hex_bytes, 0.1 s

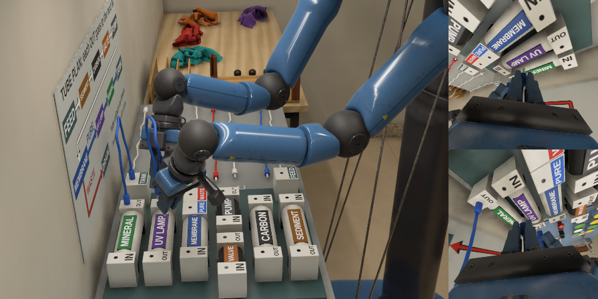R -164 694 1119, -13 86 -49, 96 -2 -28, 13. L -139 693 1036, -35 86 36, -72 0 -69, 12. Base. Camera 848, -1 48 88, 100 3 0

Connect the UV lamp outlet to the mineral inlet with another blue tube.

800800800800800800FF5800800800800800800FFF888835818
